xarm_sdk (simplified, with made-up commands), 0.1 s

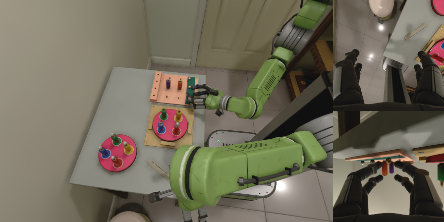R 407 -98 35, 78 -47 -41, 51 86 0, 26, tips 18 -21 147, 18 21 146, -18 22 146, -18 -21 147. L 426 331 164, -1 0 -100, 37 -93 0, 126, tips 18 74 147, 18 -74 147, -18 -74 147, -18 74 147. Base. Camera 468 393 696, 6 -51 -86, -99 -11 -1
right.set_servo_cartesian([406.8, -97.5, 34.9, 180.0, 65.8, 149.2])
right.set_gripper_position(177)
right.move_thumb(18.3, -21.3, 146.6)
right.move_index(18.4, 21.0, 146.5)
right.move_middle(-18.4, 21.7, 146.3)
right.move_ring(-18.4, -21.4, 146.5)
left.set_servo_cartesian([425.9, 330.8, 164.2, -179.8, 0.3, 21.6])
left.set_gripper_position(850)
left.move_thumb(18.4, 74.0, 146.6)
left.move_index(18.4, -74.1, 146.5)
left.move_middle(-18.4, -74.1, 146.5)
left.move_ring(-18.4, 74.1, 146.5)
base.move(0.0, 0.0, 0.0)

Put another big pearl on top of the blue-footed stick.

right.set_servo_cartesian([409.5, -99.0, 36.8, 180.3, 58.5, 152.0])
right.set_gripper_position(179)
right.move_index(18.4, 21.3, 146.5)
right.move_middle(-18.4, 21.2, 146.3)
right.move_ring(-18.4, -21.5, 146.6)
base.move(0.1, 0.0, 0.0)
